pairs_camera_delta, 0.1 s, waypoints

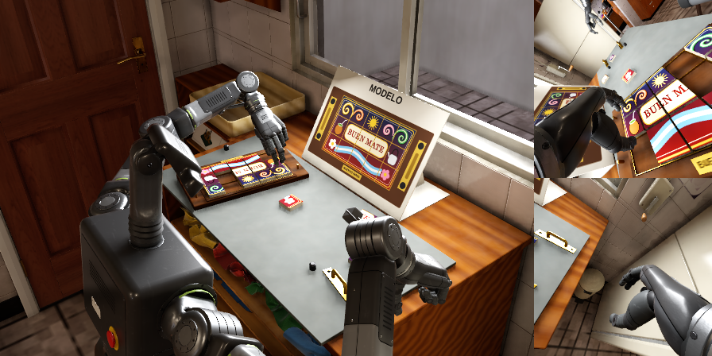R 271 225 1045, 7 83 55, 92 -26 28, 58, tips 15 10 125, 24 83 125, 7 83 126, -10 40 66, -22 39 60. L 19 -65 1691, 28 83 47, -38 -36 85, 60, tips 15 -9 124, 23 -84 125, 6 -84 125, -10 -40 66, -21 -39 60. Base. Camera 1811, -7 -84 -54

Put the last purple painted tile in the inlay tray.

R: position x=+0 y=+0 z=+0 rotation rx=+0.0 ry=+0.4 rz=+0.1 grip=+1 thumb thumb_x=+0 thumb_y=+0 thumb_z=+0 index index_x=+0 index_y=+0 index_z=+0 middle middle_x=+0 middle_y=+1 middle_z=+0 ring ring_x=+0 ring_y=+0 ring_z=+0 little little_x=+0 little_y=+0 little_z=+0 | L: position x=+6 y=+6 z=-15 rotation rx=-0.6 ry=-5.2 rz=-2.6 grip=+3 thumb thumb_x=+0 thumb_y=+2 thumb_z=+0 index index_x=+0 index_y=-1 index_z=+0 middle middle_x=+0 middle_y=-2 middle_z=+0 ring ring_x=+0 ring_y=+0 ring_z=+0 little little_x=+0 little_y=+0 little_z=+0 | base forward=+0 left=-1 turn_left=+0.0
